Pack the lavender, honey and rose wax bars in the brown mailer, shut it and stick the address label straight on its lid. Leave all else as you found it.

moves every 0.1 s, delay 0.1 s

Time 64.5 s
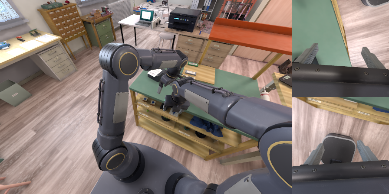C551 R540631325502599513599500484080e554533252 L533628366487599510425497434104e483543315

hold
hold
hold
hold
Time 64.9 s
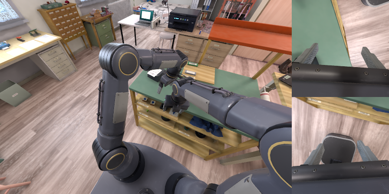C551 R539631325502599513599500484080e554532251 L532628366487599510425496434104e483543315

hold
R503498496 L496503508505500494500
R507496493 L491506518510500488500
R508495491 L488506522512499485500
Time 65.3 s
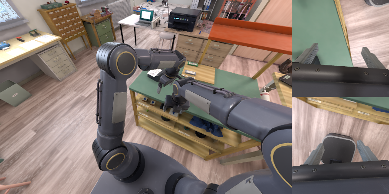C551 R540630324502599513599500484080e554532251 L531630369493599514425504434104e481543314

R508496491 L489506521512499485460
R509496492 L489506521513500485460
R511496492500500500460 L489506521513500485460
R518496496500502500460 L489505520513500485500
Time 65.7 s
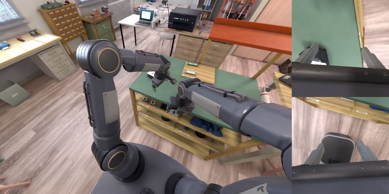C551 R544629321502599514599500484080e557531247 L527632378514594532429532437104e470540312

R525497501500503500460 L489505519513499485500
R529498504500504500500 L489504520513499485460
R531498504500505500461 L490504520513500485460
R532497504500505500500 L489504520513500485461
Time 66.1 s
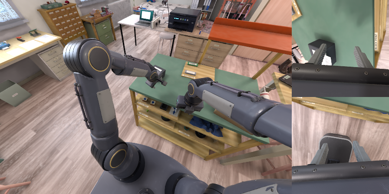C551 R556627322502599513598501479045e562531246 L522635388535579550441560446064e462540312

R532497505500504499500 L488504519512500486500
R532497505500504499500 L488504519513500485500
R531498505500505500500 L489503520513499485500
R531498504501505500500 L489503519513499485500
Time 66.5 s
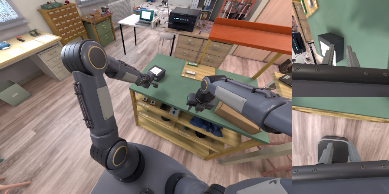C551 R570627325504599513596500472035e566532248 L517637397549560563456580459027e458543317

R532498504501505500500 L488503519513500485500
R531497504500504500500 L487503519513500486500
R531497505500504500500 L487502520513499485500
R531498505500505500500 L490502521512500486500
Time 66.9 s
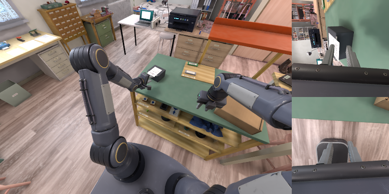C551 R583626327504599513594500466035e569533250 L511639405559535573475594475027e456552327

R531498504500505499500 L492503521511500487500
R531498504500504499500 L498503518508500491500
R531497504500504500500 L504502514505500495500
R531497504500505500500 L505500508
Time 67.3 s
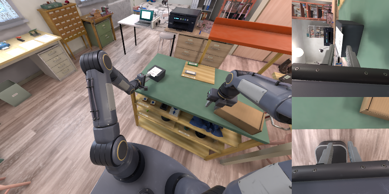C551 R595625329505599512592500461035e572534252 L509641413563519576488598486027e454560335

R532498505501505500500
R531498504501505500500
R531497504500504500500
R531497505500504499500e506508515
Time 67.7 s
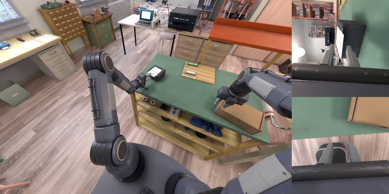C551 R608624331506599512589500454035e575536256 L510641414563517576489598487027e455562337

R531498505500504500500e506508516
R531498504500505500500e509509515
R531498504500505500500
R532497505500505499500
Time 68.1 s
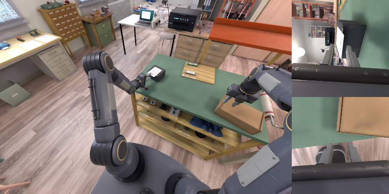C551 R623624334507599511585500448035e580541264 L510641414563517576489598487027e455562337

R532497505501504499500
R532498504501504500500
R531498504500505500500
R531498504500505500500
